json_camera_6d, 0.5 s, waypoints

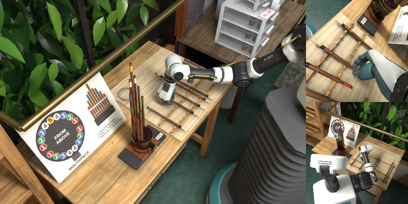R 94 -10 1463, 24 36 90, -56 81 -17, 4, tips 15 37 125, 24 56 125, 6 56 126, -10 40 61, -21 39 55. Base. Camera 1136, 0 -65 -76
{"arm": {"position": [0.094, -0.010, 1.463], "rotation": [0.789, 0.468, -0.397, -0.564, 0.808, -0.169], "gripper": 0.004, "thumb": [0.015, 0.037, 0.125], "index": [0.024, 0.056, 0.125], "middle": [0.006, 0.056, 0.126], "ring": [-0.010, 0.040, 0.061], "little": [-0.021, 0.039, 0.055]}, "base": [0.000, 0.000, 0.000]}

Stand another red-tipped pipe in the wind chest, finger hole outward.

{"arm": {"position": [0.093, -0.025, 1.444], "rotation": [0.790, 0.466, -0.399, -0.565, 0.806, -0.177], "gripper": 0.000, "thumb": [0.016, 0.052, 0.120], "index": [0.022, 0.050, 0.123], "middle": [0.005, 0.048, 0.123], "ring": [-0.010, 0.041, 0.057], "little": [-0.021, 0.040, 0.053]}, "base": [0.000, 0.000, 0.000]}
